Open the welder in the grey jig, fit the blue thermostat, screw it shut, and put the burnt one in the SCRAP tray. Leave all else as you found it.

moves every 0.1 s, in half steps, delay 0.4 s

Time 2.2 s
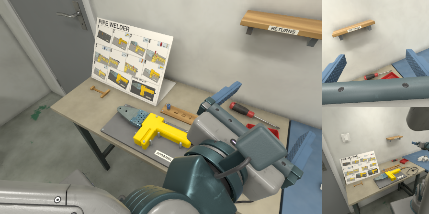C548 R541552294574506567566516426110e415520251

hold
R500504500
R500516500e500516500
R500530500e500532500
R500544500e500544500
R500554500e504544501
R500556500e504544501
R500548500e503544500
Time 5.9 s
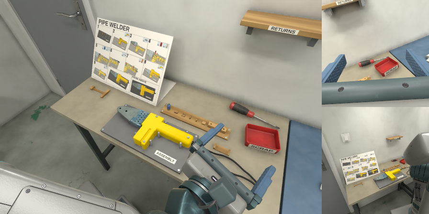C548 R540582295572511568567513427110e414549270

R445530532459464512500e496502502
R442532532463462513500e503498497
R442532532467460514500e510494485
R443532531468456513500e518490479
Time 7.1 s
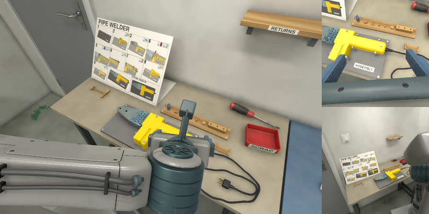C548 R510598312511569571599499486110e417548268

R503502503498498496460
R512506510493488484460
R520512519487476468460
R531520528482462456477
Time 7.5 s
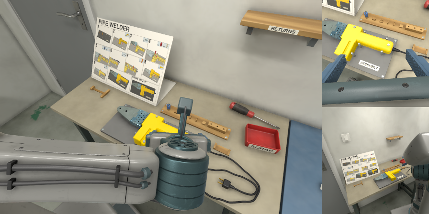C548 R508599313507570571600500491110e417548268

R536524535477452447500
R545526540469442440500
R548526543464436436500
R549528544463434438500
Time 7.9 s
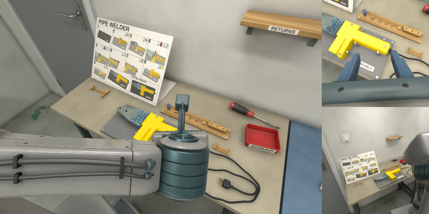C548 R510600315509573568599489499053e418548267

R548528543463432441500
R548528545461430444500
R549528544457428446500
R549528544456428450500
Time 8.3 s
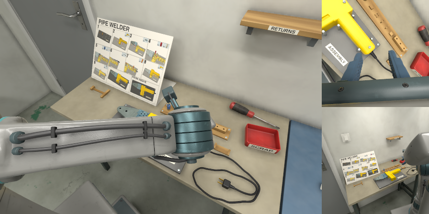C548 R520606324517582554575453548047e430545264

R548528545453428453500
R549528544451426456500
R549528544450426461500
R549526544447426464500e602520515
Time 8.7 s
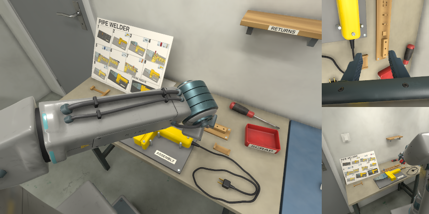C548 R529611332525587542528452583047e440544263

R549528544444426467500
R551526542443426468500
R549526544441426474500
R550522547438428477500
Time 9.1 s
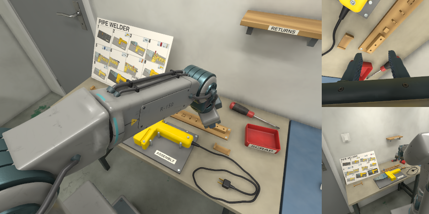C548 R540618342536590524463490592047e464547265

R551520548436428480500
R551516548436428483500
R551512548435428487500
R550508549431430492500
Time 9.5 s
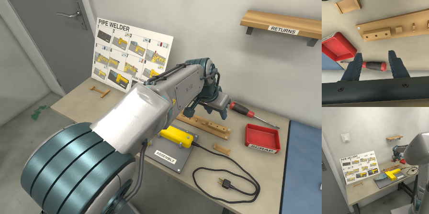C548 R550623352545589508424533556047e483555274

R550506552430432494500
R550506549430436496500
R547506547432440500500
R542506540439448501500
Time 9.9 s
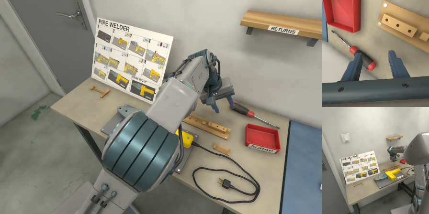C548 R559626360553585495415553500047e492563285

R534506534449458502500
R525502523462470502500
R517502517473480504500
R509500508486488501500
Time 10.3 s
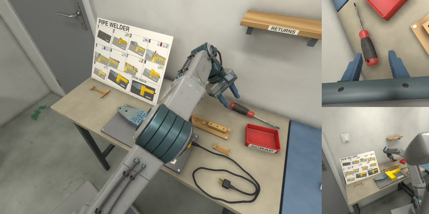C548 R569627370560578479430538440047e499577302

R503498503496496499500
hold
hold
R509518492e513506490
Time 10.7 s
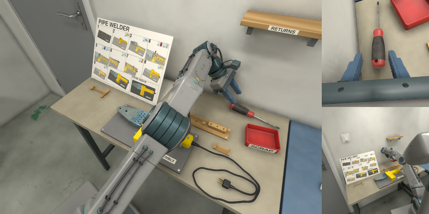C548 R575628376563572472446515418047e500588313

R520536485
R527552481
R524552484
R519544487
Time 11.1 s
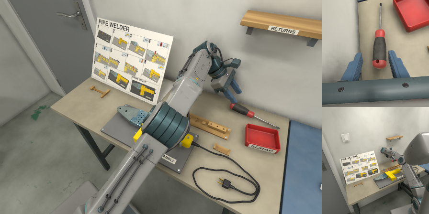C548 R575628377564571471447514416047e500589314

R514534493
R507518498
hold
hold
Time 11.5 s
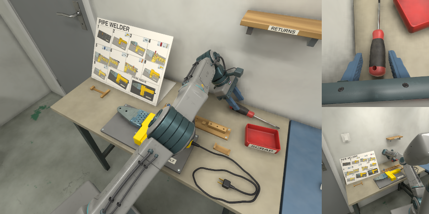C548 R580637373564571471447514416047e504590311

hold
hold
R498500499500502500460
R498500499500502500460
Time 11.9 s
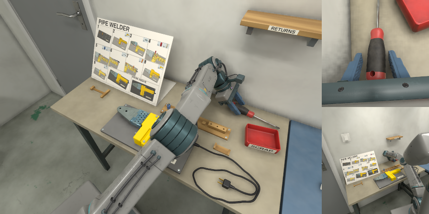C548 R582642372564571471447514416047e505592311

R500500500500500500465
hold
hold
hold
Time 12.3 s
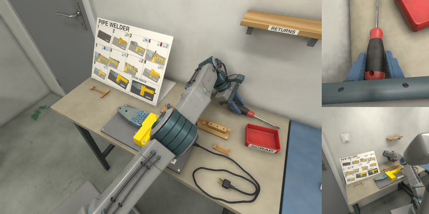C548 R581641372564571471446514417034e505592311

R501474498500500500508
R498450496
R488436480
R474446460
R460454435503502500500e486422426
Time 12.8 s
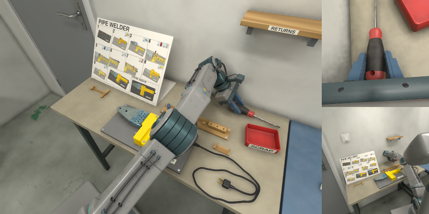C548 R581641372564571471447514417034e505592311

R445464423512508502500
R429462423529526506500
R415456434547544513500
R410450448558556517500
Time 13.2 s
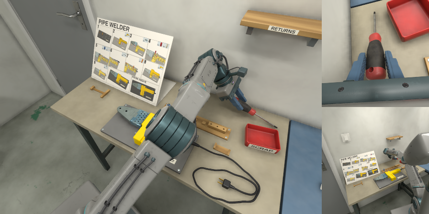C548 R577629365564571472447515417034e502580302

R413452461560564522500
R417454480558568525500
R425458500554572526500e474474465
R437462528548574530500
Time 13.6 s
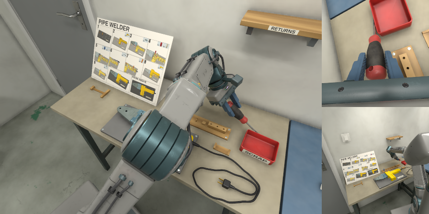C548 R561621351552583479426531440034e493564285

R451468553544574532500
R465478573536570532500
R474482575530562530500
R482488566521548525500
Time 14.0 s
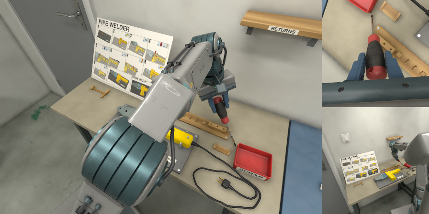C548 R546612350530595493405530496034e487557277

R487494549516536518500
R493512528509522511500
R496530507
R492526488
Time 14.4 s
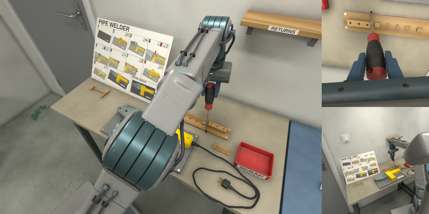C548 R540609363511599505408508539034e491561283

R485510474
R477488462499500502500
R476474457495500503508
R473470454493500505500e480480471
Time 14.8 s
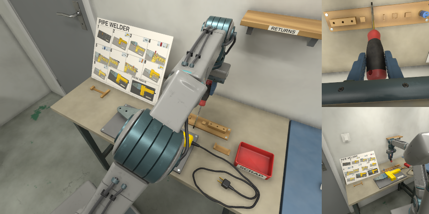C548 R538612367505599509414500551033e493564286

R473476454492498504500
R474480453493500502500
R475482455495500503500
R476488457495500503500
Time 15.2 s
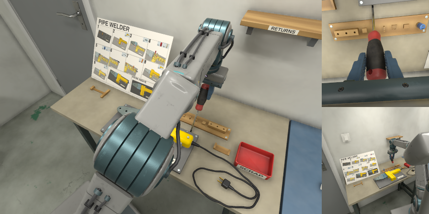C548 R534609360504600507414500551033e489560281

R478492461495500503500
R480498465495500503500
R483502470495500503500
R490504481
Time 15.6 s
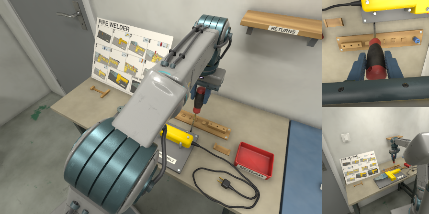C548 R529605351502600504414500550033e483555275

hold
hold
hold
R502496501499518502490
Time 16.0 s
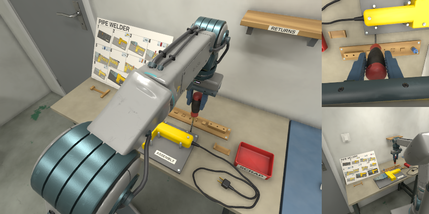C548 R525605345500600501414500551033e478552271

R502488501499540502500
R500476500500562500500
R499468502498576499500
R499462502498588499500
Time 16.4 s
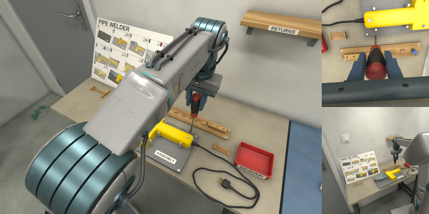C548 R525605344500600500414500551033e477552270

R500462503500596500500e497502510
R499460502500600500500e498502509
R500460503500600500500
R500460503500600500500
